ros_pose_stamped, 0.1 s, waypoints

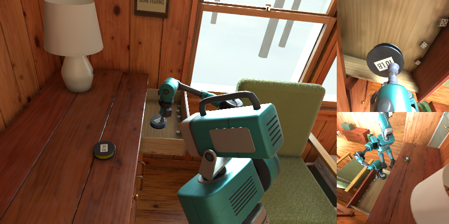R 565 -237 111, 6 3 -100, -25 -97 -5, 0. Camera -70 463 791, 55 -63 -55, -71 -70 10
pose: {position: {x: 0.5653, y: -0.2373, z: 0.1112}, orientation: {x: -0.991, y: 0.127, z: -0.029, w: 0.021}}
gripper: {position: 0.0000}

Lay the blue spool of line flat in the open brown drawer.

pose: {position: {x: 0.5663, y: -0.2365, z: 0.0444}, orientation: {x: -0.990, y: 0.126, z: -0.051, w: 0.038}}
